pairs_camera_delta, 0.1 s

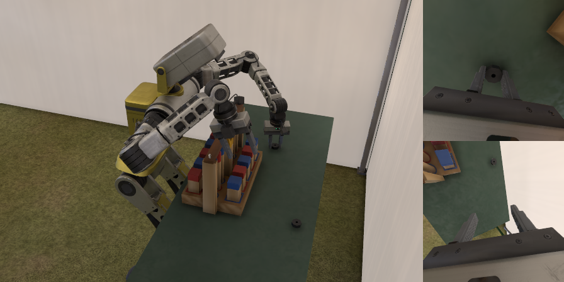R 92 33 1313, 37 82 43, 88 -17 -43, 71. L 289 20 1975, 1 82 57, -100 -1 2, 32. Base. Camera 1162, 0 -82 -57

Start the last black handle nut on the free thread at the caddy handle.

R: position x=+5 y=+5 z=+5 rotation rx=-0.1 ry=-0.9 rz=+0.0 | L: position x=-1 y=-6 z=-4 rotation rx=+0.0 ry=-0.4 rz=-0.3 grip=-12 | base forward=+0 left=+0 turn_left=+0.0
